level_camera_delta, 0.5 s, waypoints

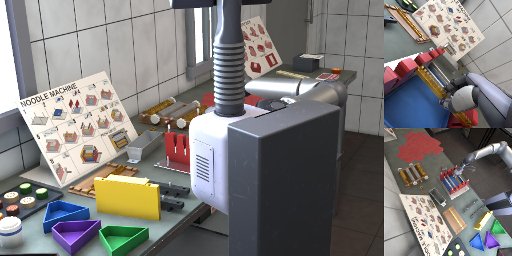R 46 620 1614, -6 100 2, -86 -6 51, 5, tips 12 30 104, 19 48 106, 5 48 105, -8 36 47. Base. Camera 714, -1 35 94, 100 3 0

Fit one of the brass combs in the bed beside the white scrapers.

R499509499500500500495t501513495i499492497m500493497r500500500 B500500500
